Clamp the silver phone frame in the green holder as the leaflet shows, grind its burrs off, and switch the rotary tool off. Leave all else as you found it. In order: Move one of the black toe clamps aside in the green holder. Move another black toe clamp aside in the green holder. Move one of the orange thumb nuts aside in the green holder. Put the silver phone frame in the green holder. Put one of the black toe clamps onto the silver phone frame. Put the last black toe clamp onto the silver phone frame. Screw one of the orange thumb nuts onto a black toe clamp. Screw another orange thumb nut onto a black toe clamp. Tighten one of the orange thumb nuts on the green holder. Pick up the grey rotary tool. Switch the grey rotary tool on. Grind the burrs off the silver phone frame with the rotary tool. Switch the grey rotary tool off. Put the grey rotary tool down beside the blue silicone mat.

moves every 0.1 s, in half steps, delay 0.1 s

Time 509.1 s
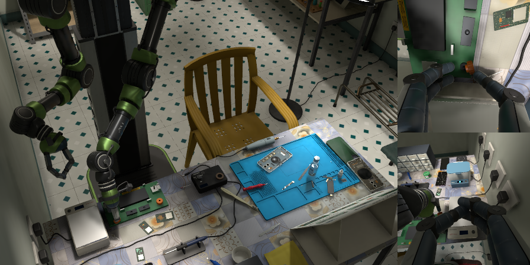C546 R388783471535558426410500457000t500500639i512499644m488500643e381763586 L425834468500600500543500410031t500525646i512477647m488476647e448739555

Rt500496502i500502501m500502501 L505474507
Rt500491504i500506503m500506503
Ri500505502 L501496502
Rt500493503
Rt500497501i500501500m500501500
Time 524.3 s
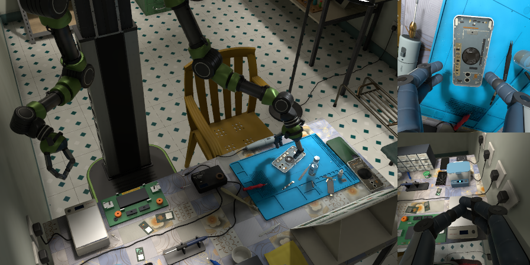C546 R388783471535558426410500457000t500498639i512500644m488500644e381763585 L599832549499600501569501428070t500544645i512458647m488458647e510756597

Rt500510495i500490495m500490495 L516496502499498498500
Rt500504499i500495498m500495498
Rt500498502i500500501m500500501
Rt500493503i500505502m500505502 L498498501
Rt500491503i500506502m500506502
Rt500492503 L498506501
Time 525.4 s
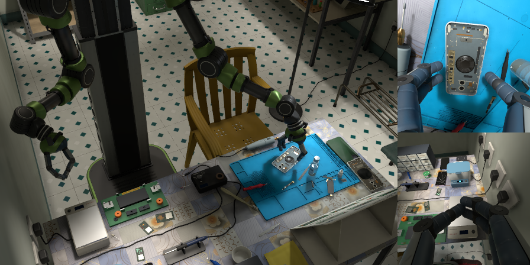C546 R388783471535558426410500457000t500496640i512502644m488502644e381763585 L602837549499600501570501429070t500544645i512458647m488458647e516753595

Rt500510495i500490495m500490495 L498528501
Rt500503498i500496498m500496498 L498516501
Rt500498501i500500501m500500501
Rt500493504i500505503m500505503
Rt500491504i500506503m500506503
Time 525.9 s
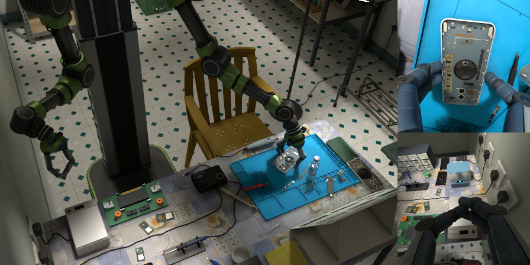C546 R388783471535558426410500457000t500499639i512500644m488501644e381763585 L602843549499600500570501429070t500544645i512457647m488457647e519751594

hold
Lm500502500
Rt500507497i500494497m500494497 Lt500495500i500503500m500504500
Rt500521489i500483491m500483491 L498500501t500493500i500505500m500505500
Rt500527483i500477486m500477486
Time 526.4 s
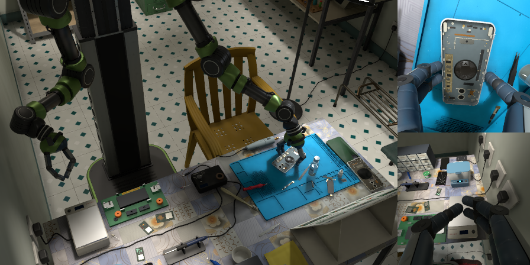C546 R388783471535558426410500457000t500492642i512505646m488505646e381763585 L602843549499600501570501429069t500544645i512457647m488458647e519751594

Rt500519488i500483490m500483490 Lt500494500i500506500m500505500
Rt500510494i500490494m500490494 Lm500505500
Rt500504498i500495498m500495498 Lt500494499i500506499m500506499
Rt500498501i500500501m500500501 Lt500493499i500507499m500507499
Rt500493503i500505502m500505502 Lt500492499i500507499m500507499
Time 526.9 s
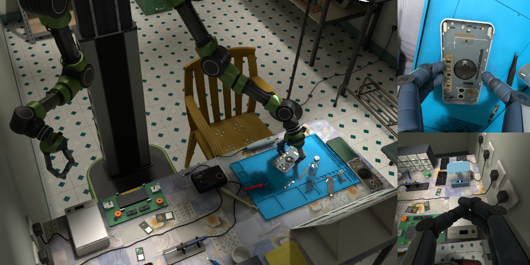C546 R388783471535558426410500457000t500500639i512500644m488500644e381763585 L603843549500600500570501429059t500538645i512461647m488462646e519751594

Rt500491504i500505502m500505502 Li500507500
Ri500505502m500505502 Lt500493499i500508499m500508499
hold
Rt500507497i500494497m500494497 Lt500492499i500509499m500509499
Rt500521489i500483491m500483491 L498498501t500491499i500510499m500510499
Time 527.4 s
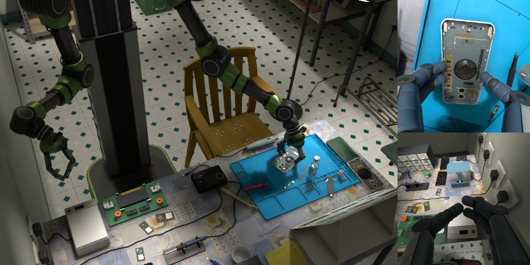C546 R388783471535558426410500457000t500490643i512506647m488506647e381763585 L602843549500600500570501429056t500535645i512462646m488462646e519751594

Rt500528482i500477486m500477486 Lt500490499m500511499
Rt500519488i500483490m500483490 L498494501t500489498i500511499
Rt500510494i500490494m500490494 L498490501
Rt500503498i500495498m500495498 L498476501t500487497i500512498m500512498
Rt500498501i500500501m500500501 L498448501t500486497i500513498m500513498
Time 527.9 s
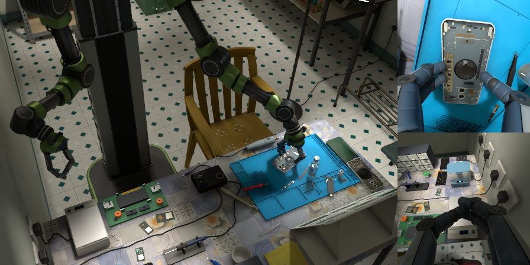C546 R388783471535558426410500457000t500500639i512499643m488499643e381763585 L603842549499600500570501429056t500536645i512463647m488463647e518751594

Rt500493504i500505503m500505503 L498436501
Rt500492504i500506503m500506503 L498446501
Rt500492503i500505502m500505502
hold
Rt500501500i500499499m500499499
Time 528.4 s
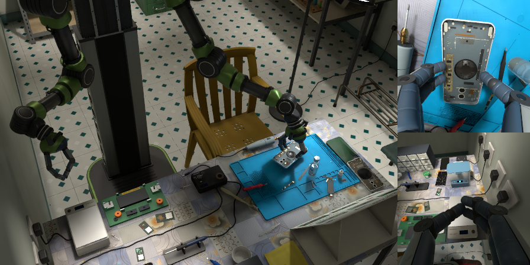C546 R388783471535558426410500457000t500493642i512505647m488505647e381763585 L602833549500600500570501429056t500536645i512463647m488463647e515754596

Rt500515493i500488494m500488494
Rt500526484i500479487m500479487 L496496501
Rt500524484i500479487m500479487 L481490497500510500500
Rt500514491i500487492m500487492 L461482489500524500500
Rt500507497i500492497m500492497 L436474478500542500500
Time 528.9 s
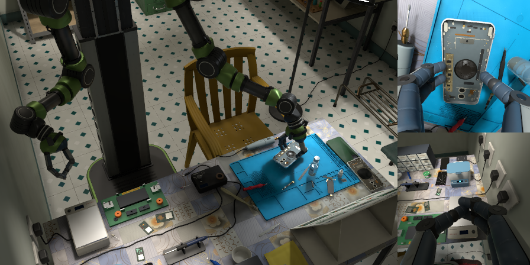C546 R388783471535558426410500457000t500500638i512500643m488500643e381763585 L602833549499600501570501428056t500536645i512463647m488463647e514754596

Rt500501500i500497499m500497499 L414466472500556500500
Rt500495502i500502501m500502501 L396460466500566500500
Rt500491504i500505503m500505503 L387456463500572500500
Ri500505502m500505502 L381458461498576501500
L381460459499578503500
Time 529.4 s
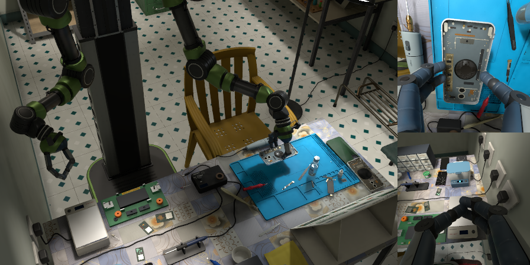C546 R388783471535558426410500457000t500497640i512502645m488502645e381763585 L585827543500600501538501408055t500536645i512463647m488463647e503759599

Rt500501500i500499499m500499499 L379466460499578503500
Rt500515493i500488494m500488494 L378472458499578503500
Rt500525484i500479488m500479488 L376480458499578503500
Rt500524484i500480488m500480488 L375486457499578503500
Rt500515490i500486492m500486492 L374492457501578502500
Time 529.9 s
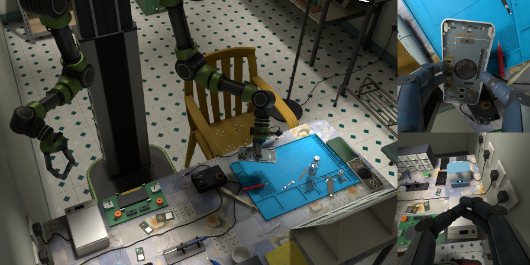C546 R388783471535558426410500457000t500498640i512501644m488501644e381763585 L561820535501600501485501401055t500536645i512463647m488463647e493762601

Rt500507496i500493496m500493496 L374494457501578502500
Rt500501499i500497499m500497499 L374498457501578502500
Rt500496502i500502501m500502501 L374498459499578503500
Rt500492504i500506503m500506503 L374500459499576503500
L374500459499576503500
